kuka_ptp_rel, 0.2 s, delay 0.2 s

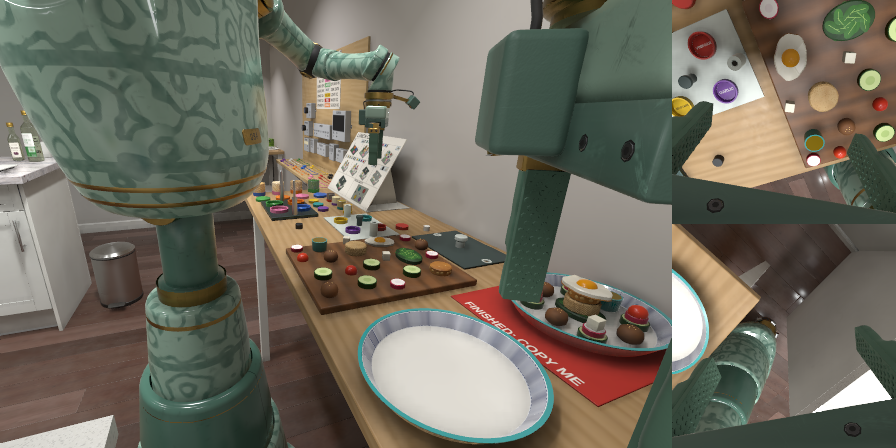R joints 43 50 -38 88 104 -124 66, 460 -383 268, 0 0 -100, 0 -100 0, 110. L joints 23 74 -42 125 99 -102 77, 307 351 249, 0 0 -100, 0 -100 0, 110. Torso joints 583. Base. Camera 391 -516 357, -19 93 -32, 98 21 2

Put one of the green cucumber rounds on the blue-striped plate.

R: PTP_REL {A1 -0.17, A2 0.04, A3 0.27, A4 -0.44, A5 -0.18, A6 0.28, A7 -0.71}
L: PTP_REL {A1 0.44, A2 -0.46, A3 -0.22, A4 0.20, A5 0.16, A6 -0.85, A7 0.82}
SET_base({forward -6.2, left 21.7, turn_left 3.93})
